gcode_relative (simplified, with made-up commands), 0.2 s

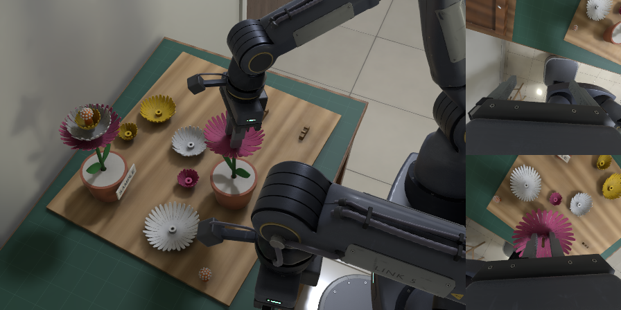R 492 -79 217, 12 7 -99, 50 -87 0, 24. L 346 280 366, 0 0 -100, 0 -100 0, 110. Base. Camera 333 591 1087, 14 -58 -80, -97 -23 0

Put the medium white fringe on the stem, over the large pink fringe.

T1 G91 G1 X0.1 Y0.2 Z13.3
